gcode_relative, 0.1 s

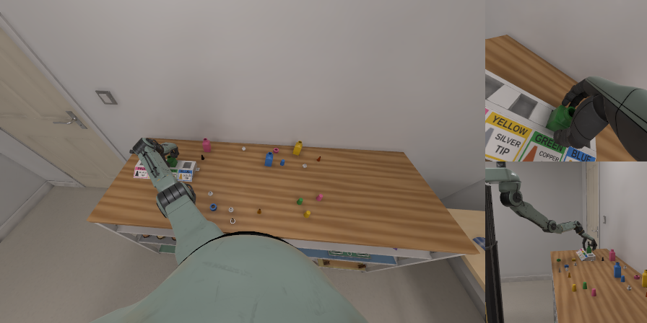R 694 482 80, 0 0 -100, 99 -11 0, 57, tips 18 17 149, 31 94 150, 8 94 150, -13 49 73. Base. Head 5 50. Camera 106 6 818, 64 5 -77, 8 -100 0

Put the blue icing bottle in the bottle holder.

G91 G1 X0.0 Y-0.5 Z8.9 A0.0 B0.0 C0.0 S72.7
M100 (thumb) 0.2 -2.5 0.0
M100 (index) -0.2 2.8 0.0
M100 (middle) 0.0 2.6 0.0
M100 (ring) 0.0 0.2 1.4
